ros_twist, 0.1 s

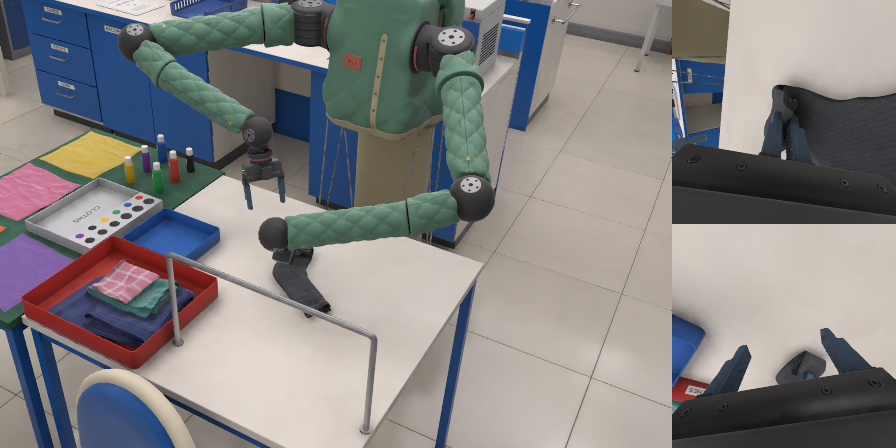R 552 -105 96, 17 24 -96, -82 57 0, 91. L 638 55 39, -71 -12 -70, 69 11 -72, 7. Base. Camera 2056 918 1242, -74 -39 -56, -49 87 4

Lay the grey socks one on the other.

right_twist: {linear: {x: 0.000, y: 0.000, z: 0.000}, angular: {x: 0.00, y: 0.00, z: 0.00}}
right_gripper: {position: 0.091}
left_twist: {linear: {x: 0.004, y: 0.001, z: 0.000}, angular: {x: 0.04, y: -0.05, z: 0.00}}
left_gripper: {position: 0.007}
cmd_vel: {linear: {x: 0.000, y: 0.000}, angular: {z: 0.00}}
